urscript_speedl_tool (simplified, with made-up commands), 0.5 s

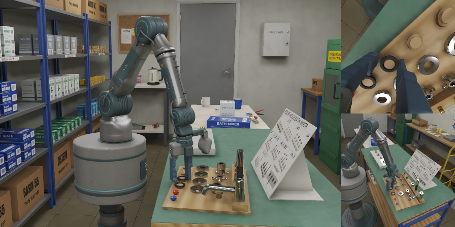R 65 505 1407, 7 100 3, 92 -8 39, 48. Base. Camera 528, 0 17 98, 100 0 0

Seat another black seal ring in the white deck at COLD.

speedl(in_tool([0.000, 0.000, 0.001, 0.00, -0.01, 0.00]), a=5)
rq_move(157)
set_base([0.000, 0.000, 0.000])
